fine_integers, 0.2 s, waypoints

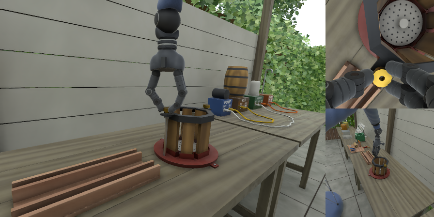R 553 -582 190, -6 0 -100, -100 -3 6, 15, tips 0 -19 176, 15 17 177, -15 19 178. Base. Camera 409 -43 297, 27 -94 -20, -96 -29 6
55257,-58163,18970,22291,-21619,-676,1486,0,-1919,17551,1517,1746,17747,-1517,1889,17762,0,0,0

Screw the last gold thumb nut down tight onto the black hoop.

55153,-58418,18903,12064,-28837,-872,100,0,695,16269,1517,-340,16859,-1517,-501,16680,7,-1,1
